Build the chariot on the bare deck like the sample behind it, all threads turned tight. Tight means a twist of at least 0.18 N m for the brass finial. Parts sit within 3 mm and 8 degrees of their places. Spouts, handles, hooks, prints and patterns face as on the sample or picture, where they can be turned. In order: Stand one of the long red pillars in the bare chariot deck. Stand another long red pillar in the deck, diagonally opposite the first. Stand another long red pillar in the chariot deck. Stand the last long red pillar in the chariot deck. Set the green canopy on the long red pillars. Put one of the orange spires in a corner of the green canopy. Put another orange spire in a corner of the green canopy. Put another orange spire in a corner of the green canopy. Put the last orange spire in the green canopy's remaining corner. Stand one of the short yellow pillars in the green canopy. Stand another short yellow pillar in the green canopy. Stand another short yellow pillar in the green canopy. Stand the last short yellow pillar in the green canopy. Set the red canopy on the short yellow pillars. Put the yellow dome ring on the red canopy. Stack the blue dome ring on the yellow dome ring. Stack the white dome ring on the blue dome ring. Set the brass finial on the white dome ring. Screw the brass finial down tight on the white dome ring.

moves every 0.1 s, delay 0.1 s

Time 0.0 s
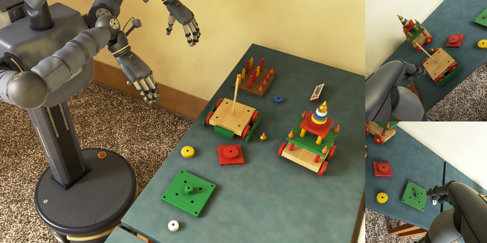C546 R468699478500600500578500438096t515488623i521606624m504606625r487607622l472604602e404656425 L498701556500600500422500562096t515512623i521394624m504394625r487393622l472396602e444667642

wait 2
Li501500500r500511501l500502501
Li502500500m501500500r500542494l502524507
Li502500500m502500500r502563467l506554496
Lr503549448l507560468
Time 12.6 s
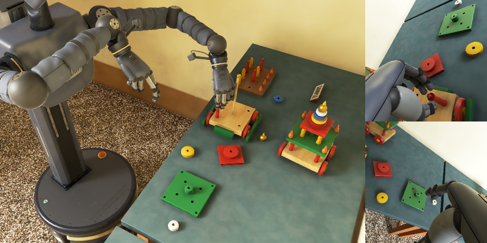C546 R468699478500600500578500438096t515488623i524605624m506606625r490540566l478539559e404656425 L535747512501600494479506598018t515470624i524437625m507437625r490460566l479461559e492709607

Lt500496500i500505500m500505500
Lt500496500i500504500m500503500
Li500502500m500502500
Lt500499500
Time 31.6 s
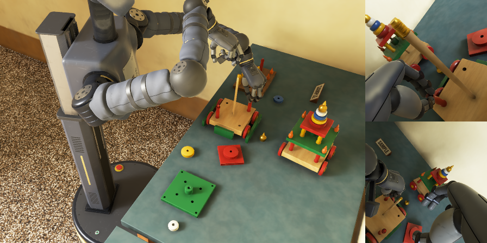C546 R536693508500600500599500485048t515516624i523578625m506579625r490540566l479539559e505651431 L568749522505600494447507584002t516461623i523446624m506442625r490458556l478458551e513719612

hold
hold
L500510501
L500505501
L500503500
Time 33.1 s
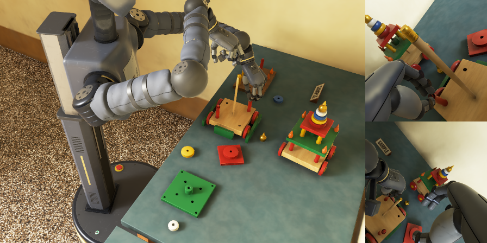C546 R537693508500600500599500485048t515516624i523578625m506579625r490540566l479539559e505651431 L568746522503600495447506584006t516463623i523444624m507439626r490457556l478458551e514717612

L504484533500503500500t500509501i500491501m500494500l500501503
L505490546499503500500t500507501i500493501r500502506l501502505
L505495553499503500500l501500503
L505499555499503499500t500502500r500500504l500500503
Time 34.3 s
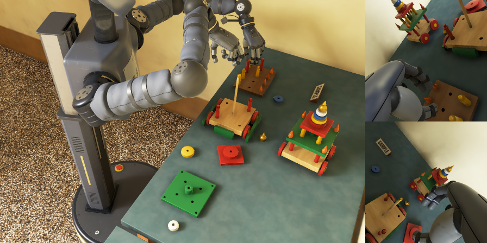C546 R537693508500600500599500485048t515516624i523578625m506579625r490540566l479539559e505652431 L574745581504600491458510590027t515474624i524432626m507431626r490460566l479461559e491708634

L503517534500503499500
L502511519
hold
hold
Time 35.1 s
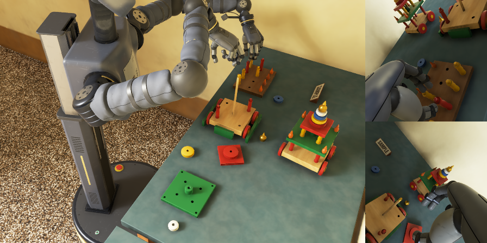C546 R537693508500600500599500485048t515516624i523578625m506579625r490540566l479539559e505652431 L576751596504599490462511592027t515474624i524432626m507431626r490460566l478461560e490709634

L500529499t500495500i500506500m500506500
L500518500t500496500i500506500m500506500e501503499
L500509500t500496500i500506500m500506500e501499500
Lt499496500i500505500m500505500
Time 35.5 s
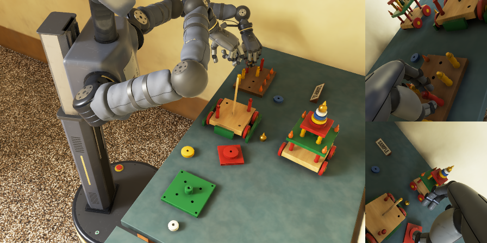C546 R537693509500600500599500485048t515516624i523578625m506579625r490540566l479539559e505652431 L576762596504599490462511592015t516469624i524439626m507439626r490460566l478461560e490712633

Lt499496500
Lt500498499i500502499m500502499
Lt501494498i499503499m499504498r500499499l501499499
Lt501490497i499505498m499506497r500500497l501499497
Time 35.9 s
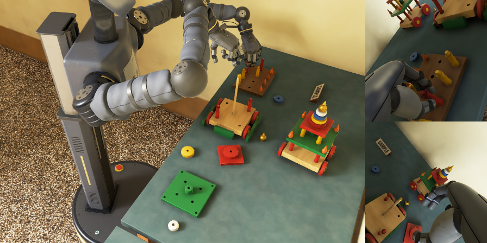C546 R537693508500600500599500485048t515516624i523578625m506579625r490540566l479539559e505652431 L576763596504599490462511592008t515466625i524443626m507443626r490460566l478461560e490712633

L499496500t501489496i499505498
L499492500t501489497i499506498m500505498r500500497l501500497
L500488500r500500497
L501484498l500500498
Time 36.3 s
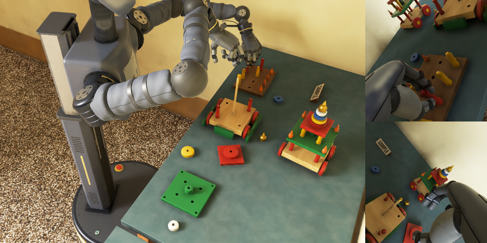C546 R537693508500600500599500485048t515516624i523578625m506579625r490540566l479539559e505652431 L576761596504599490462511592005t515464624i524444625m506445625r490460563l479460556e490712634

L504482487i499506498r500500497l500500498
L507483475
L508484463r500499497l500499498
L506484456
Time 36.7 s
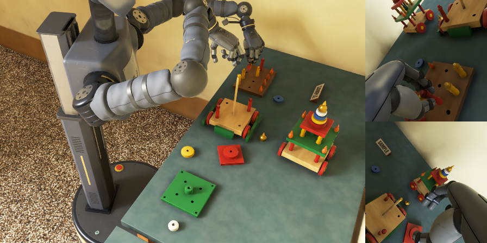C546 R537693509500600500599500485048t515516624i523578625m506579625r490540566l479539559e505652431 L577754591505599490462511592005t515464624i524444625m506445625r490460559l479460554e492711633

L502485453
L497486453r500499499l500499498
L491489453
L487491454e507499495
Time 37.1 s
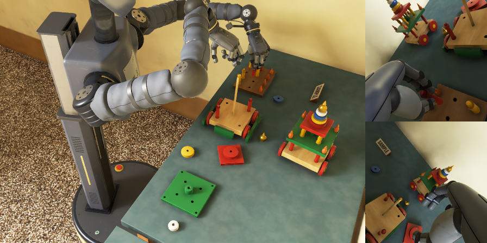C546 R537693508500600500599500485048t515516624i523578625m506579625r490540566l479539559e505652431 L578747571504599490462510592005t515464624i524444625m506445625r490459557l478459552e498712629

L481494456r500499499e505498497
L476495458
L471498461
L467500464
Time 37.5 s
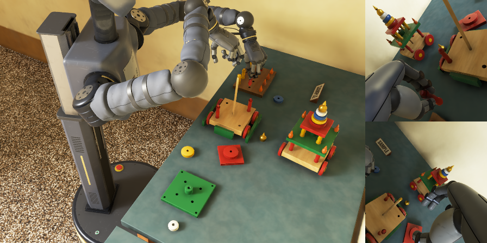C546 R537693508500600500599500485048t515516624i523578625m506579625r490540566l479539559e505652431 L570744551504599491462510592005t515464624i524444625m506445625r490458556l478459551e500712627

L463503469
L461504473
L464505479
L470506486
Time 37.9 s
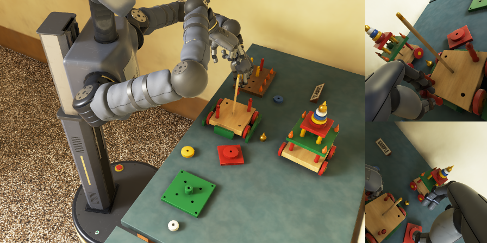C546 R537693508500600500599500485048t515516624i523578625m506579625r490540566l479539559e505651431 L555745537505599490462511592005t515464624i524444625m506445625r490458556l478459551e499713628

L483503493
L495501498
hold
hold
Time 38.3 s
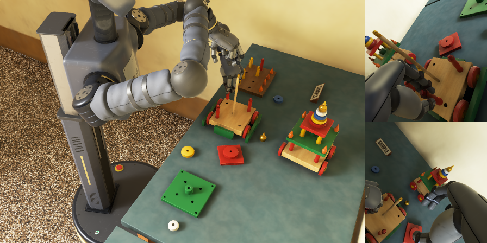C546 R537693508500600500599500485048t515516624i523578625m506579625r490540566l479539559e505651431 L547747533505599490462511592005t515464624i524444625m506445625r490458556l478459551e497713629

L499507500500500501500
L499513500501500502500
L500512500
L501507500
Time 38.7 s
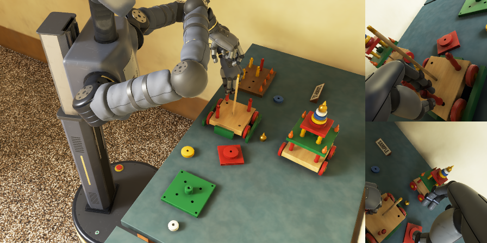C546 R537693508500600500599500485048t515516624i523578625m506579625r490540566l479539559e505652431 L546749533503599491462510592005t515464624i524444625m506445625r490458556l478459551e497714628

L501504499
L501504498
L501506499
L500507500
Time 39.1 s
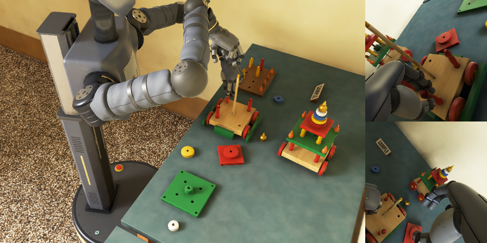C546 R537693508500600500599500485048t515516624i523578625m506579625r490540566l479539559e505651431 L547752533503600491462509592005t515464624i524444625m506445625r490458556l478459551e498715628

L499506501
hold
hold
hold
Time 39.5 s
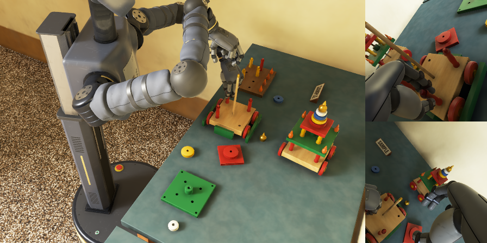C546 R537693508500600500599500485048t515516624i523578625m506579625r490540566l479539559e505651431 L547753533503600491462510592004t515464624i524444625m506445625r490458556l478459551e497716628

L500500500500500500500
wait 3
L500500500
Li498507497m500504498r499499500
hold
hold
Lt501493498i499505499m500503499
L500502500t500498500i500501500m500501500
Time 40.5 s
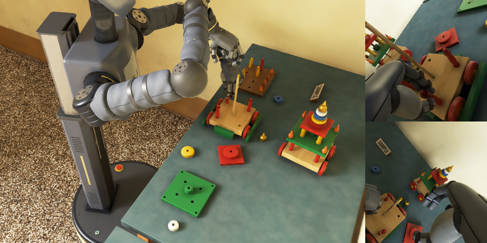C546 R537693508500600500599500485048t515516624i523578625m506579625r490540566l479539559e505652431 L547753533503600491462510592005t515464624i524444625m506444625r489457556l478459551e497716628

L500503500501500500500t500501500i500499500m500499500
Lt500502500i500498500m500498500
L500503500t500503500i500497500m500496500
Lt500504500i500495500m500495500r500501500
Lt500504500i500495500m500494500r500500502l500501501
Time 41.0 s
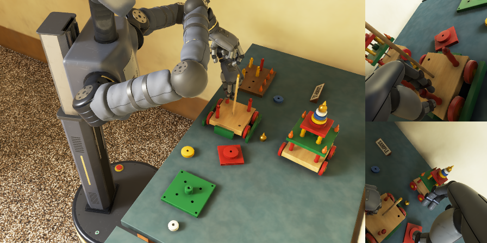C546 R537693508500600500599500485048t515516624i523578625m506579625r490540566l479539559e505652431 L547754533503600492462509592010t515467624i524442626m506442625r489457556l478459551e497716628

Lt500502500m500497500r501503504l501502505
Lr500502506l501501504
Lr500501503l501501506
L500498500r500500502
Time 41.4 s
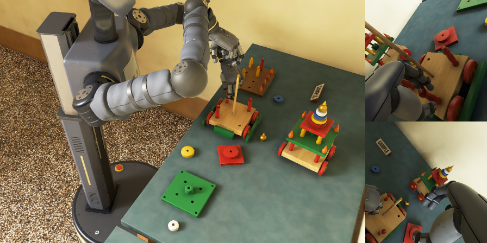C546 R537693508500600500599500485048t515516624i523578625m506579625r490540566l479539559e505651431 L547754533503600492462509592018t515470624i524437626m506437625r490460560l478460554e497716628

L499492500501500500500r500500502l500501504
L499486500502500501500l500500502
L498483499502500501500r500500502
L498485499502500500500r500500502
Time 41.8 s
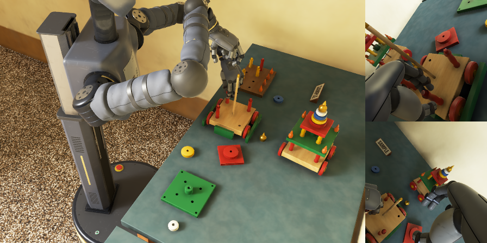C546 R537693509500600500599500485048t515516624i523578625m506579625r490540566l479539559e505651431 L547751533503600493462507592018t515470624i524437626m506437625r490460564l478461559e498715628

L499491500r500500502
hold
hold
Lt500499500i500502500m500501500
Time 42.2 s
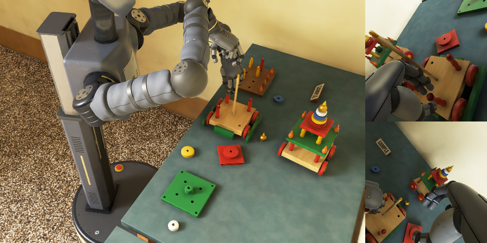C546 R537693508500600500599500485048t515516624i523578625m506579625r490540566l479539559e505652431 L546747533503600495462506592018t515470624i524437626m506437625r490460566l478461560e500714627

Lt500495500i500506500m500505500
Lt500495500
Lt500495500i499505500m500505500
Lt500498499i499502499m500501499
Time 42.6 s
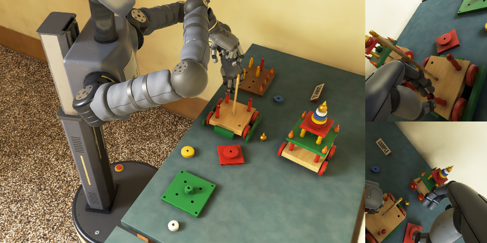C546 R537693508500600500599500485048t515516624i523578625m506579625r490540566l479539559e505651431 L546747533503600495462506592009t515466624i524442626m506441625r490460566l478461560e500714627

Lt501495498i499503498m500502498r500500499l500500499
Lt501492497i499504498m499504498r500500497l501500497
Lt501492497i499504499
Lt500497499i500502500m500501500r500500497l501499497
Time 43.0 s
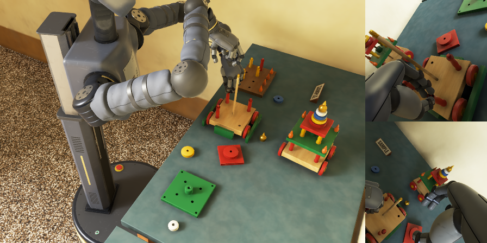C546 R537693508500600500599500485048t515516624i523578625m506579625r490540566l479539559e505652431 L546747533503600495462506592001t516461623i523446624m506444624r490460564l479461558e500714627

L500500499m500501500r500500497
Lm500502499l500500498
L500503500t500497499i500502499r500500497l500500498
L501506501l500500498
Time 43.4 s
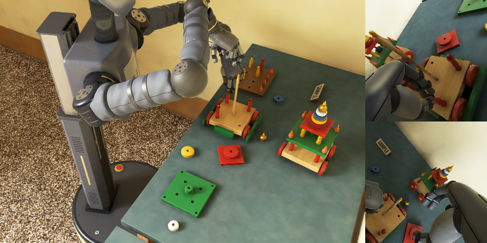C546 R537693508500600500599500485048t515516624i523578625m506579625r490540566l479539559e505651431 L546747533503600495462506592001t515461623i523446625m506444624r490460561l479460555e500714627

L501509501r500499497l500499498
L500512501t500495499l500499498
L499514501t500493499i499502500
L499514501t500493498r500499499l500499499
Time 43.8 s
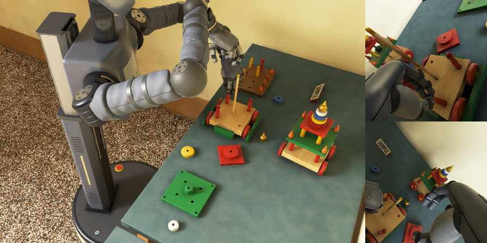C546 R537693508500600500599500485048t515516624i523578625m506579625r490540566l479539559e505651431 L547749533504600494462507592000t516461623i523447624m506446622r490459557l478459552e499715627

L500515501501500502500m500501501l500499499
Lm500502501r499499499
Lr499499499
hold
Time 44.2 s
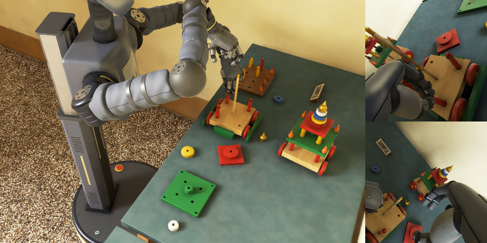C546 R536693508500600500599500485048t515516624i523578625m506579625r490540566l479539559e505651431 L547749533504600494462507592000t515461623i523448624m506446622r490458556l478458551e499715627

hold
L500512502
L500507502
L500504501
L500502501
L500502501i500502499r500499500
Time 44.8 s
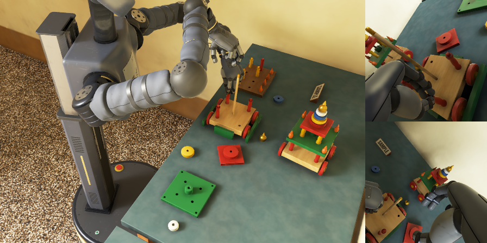C546 R537693508500600500599500485048t515516624i523578625m506579625r490540566l479539559e505652431 L547749533503600494462506592000t515461623i523447625m506446623r490458556l478458551e499715627

Lt501492498i500503499
hold
Li499503499m500503500
hold
L499502500t500497499i500501500m500502500
L499501500t500500499i501500500m500499500
L500499500t500502500i500498500m500498500
L500497500t500503500i500497500m500497500
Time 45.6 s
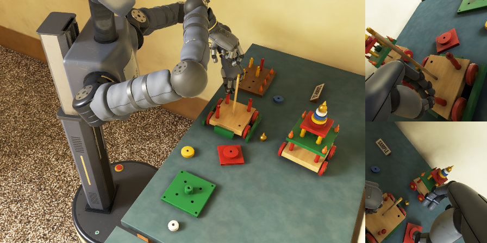C546 R537693508500600500599500485048t515516624i523578625m506579625r490540566l479539559e505651431 L547748533502600495462506592000t516461624i524447625m506446624r490457556l478458551e499714627

L500492500t500504500i500496500m500496500
L500486500t500509500i500488500m500491500r500501502l500501502
L505484508t500509500i500488500m500491501r500502504
L513485521t499507501m500493502r500503504l501502505
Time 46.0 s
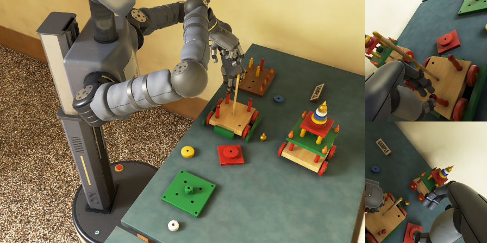C546 R537693508500600500599500485048t515516624i523578625m506579625r490540566l479539559e505651431 L547745534502600495462506592011t516467623i524441625m506440624r490457557l478458552e500713627

L522488532499500500500i500496501r500501505l500501504
L527492539t500502501m501498501r500500504l500500503
L529497542499500499500t500501500r500500504l500500502
L529499542r500500502
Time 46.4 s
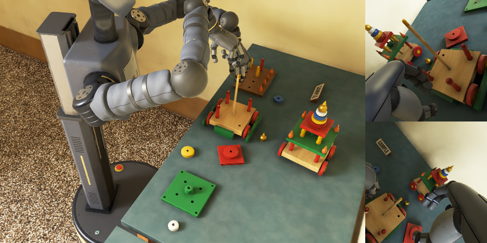C546 R537693508500600500599500485048t515516624i523578625m506579625r490540566l479539559e505651431 L554740544502600494462506592026t515474624i524432625m506433625r490460562l478460556e497710630

L529501542r500500502l501500501
L529504541499500500500l501500501
L529506541
L529507542l500501501e505499497
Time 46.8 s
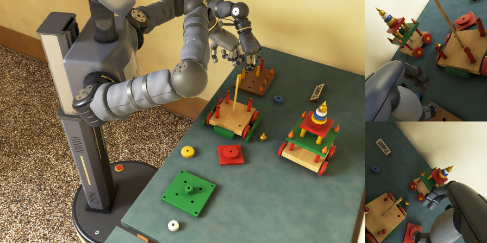C546 R537693508500600500599500485048t515516624i523578625m506579625r490540566l479539559e505651431 L568740564503600492462508592028t515475624i524432626m507432626r490460565l478460558e495709632

L529508541500500499500
L528509541
L528511541500500499500
L528513540499500499500
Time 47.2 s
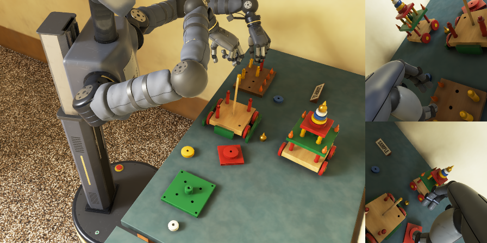C546 R537693508500600500599500485048t515516624i523578625m506579625r490540566l479539559e505651431 L579743580503600491462509592028t515475624i524432626m507432626r490460566l478461559e498710629

L525515536
L521516529
L513511518
L505505507
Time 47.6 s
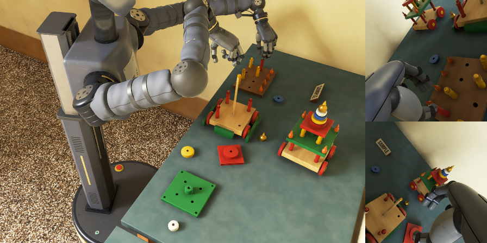C546 R537693509500600500599500485048t515516624i523578625m506579625r490540566l479539559e505651431 L592750598504599489462511592028t515475624i524432626m507432626r490460566l478461559e506712622

hold
L499500500500500500500
hold
L500500500i500502500m500502500
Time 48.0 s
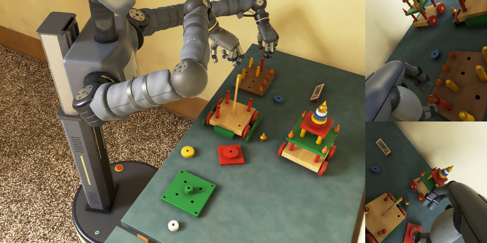C546 R537693508500600500599500485048t515516624i523578625m506579625r490540566l479539559e505651431 L593751600504599490462511592028t515475624i524432626m507432626r490460566l478461559e508712621

L500509500t500496501i500506500m500506500
L500524501t500496501i500506500
L500529501t500495500i500506500m500506500
L500523500t500493500i500506500m500506500
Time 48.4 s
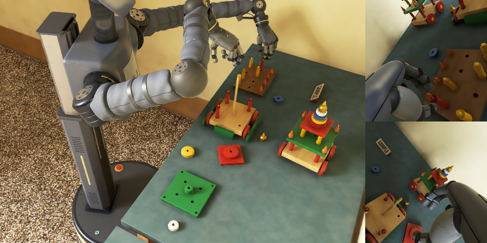C546 R537693508500600500599500485048t515516624i523578625m506579625r490540566l479539559e505651431 L593756600504599490462511592020t515472625i524437626m507437626r490460566l478461559e508713620

L500513499i500506500m500506500
Lt500494500
Lt500496499i499503499m500503499
Lt501492497i499504498m499504498r500500498l501500499
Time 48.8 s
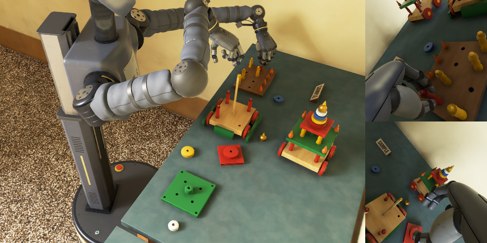C546 R537693508500600500599500485048t515516624i523578625m506579625r490540566l479539559e505651431 L593763600504599490462511592008t515466625i524443626m507443626r490460566l478461559e508716619

Lt501491496i499505498m499505497r500500497l501499497
Lt501493498i499504499m500503499r500500497
L500498500t501490497i499505498m500504498r500500497l501500498
L499494500i499506498r500500497l500500498
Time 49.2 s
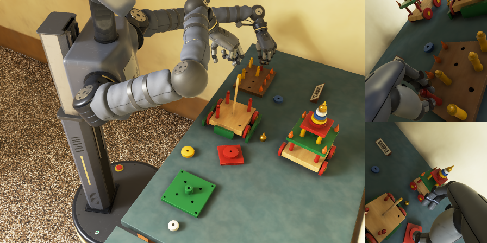C546 R537693509500600500599500485048t515516624i523578625m506579625r490540566l479539559e505651431 L593763600504599490462511592005t515465624i524444626m506444625r490460563l479460557e508716619

L499489500t501489497i499507498m500505498l500500498
L500485500r500500497l500499498
L500477497500502500500l500499498e503489502
L500467492500506500500i498506498r500499497l500499498e507484499
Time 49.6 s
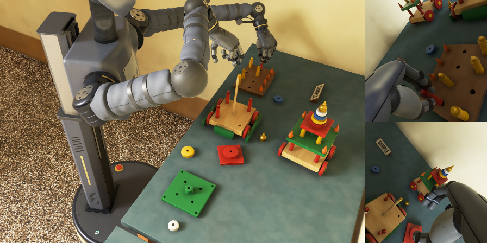C546 R537693509500600500599500485048t515516624i523578625m506579625r490540566l479539559e505651431 L593758600504599490462511592005t515464624i524444626m507444625r490460560l479460554e508715620

L501460482500508500500t501491497i499504498m499504498l500499498
L501460470500508500500t500493498m499503499
L500466459500508500500t500494498i499503499r500498499
L499474452500509500500t501493498i499504499r500499500l501500501
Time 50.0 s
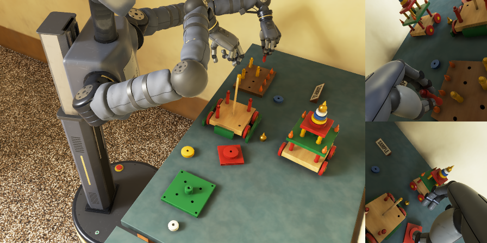C546 R537693509500600500599500485048t515516624i523578625m506579625r490540566l479539559e505651431 L593743592503599489472511595005t515464624i524444625m506444625r490459557l478459552e511708618

L497482449500509500500
L496487447500508500500i499505498l501500500e511497488
L495492446500508500500m500503498r500499499l500500499e511500486
L493495446499508500500e513503483
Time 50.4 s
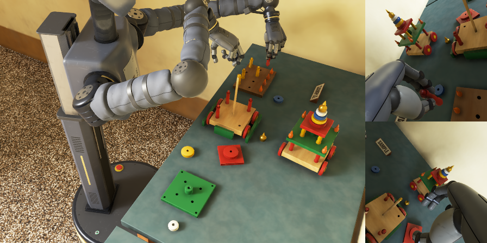C546 R537693508500600500599500485048t515516624i523578625m506579625r490540566l479539559e505651431 L592734571502599490485511598005t515465624i524444626m506444625r490458557l479459552e516707613

L491499446499508500500e512505482
L489501446500508500500t501491497m500504498e511504482
L487503447500508500500t501489496i498505498
L485505448500509500500i498506498
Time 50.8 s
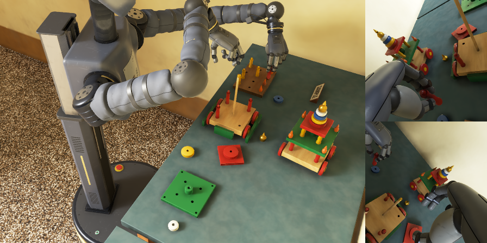C546 R537693508500600500599500485048t515516624i523578625m506579625r490540566l479539559e505651431 L589733550501599489495511599005t515465624i524444625m506444625r490457556l478459551e521709605

L482508449499509500500m500505498
L480509450499508500500
L476511452500508500500
L473513454500508500500e504510484
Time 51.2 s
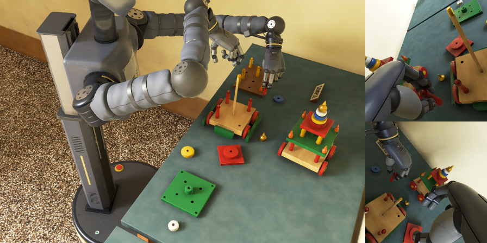C546 R537693508500600500599500485048t515516624i523578625m506579625r490540566l479539559e505651432 L582736527499599489508511599005t515464624i524444625m506444625r490457556l478459551e525712597

L469515458500508500500e502510488
L464516463499508500500e500512491
L463516472499509500500
L465514481500508501500
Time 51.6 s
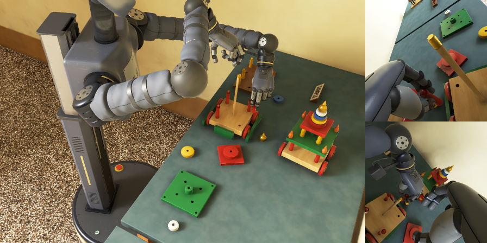C546 R537693508500600500599500485048t515516624i523578625m506579625r490540566l479539559e505652431 L567743506498599490522511597005t515464624i524444625m506445625r490457556l478459551e526717591

L475510490500506501500
L489504496
hold
hold
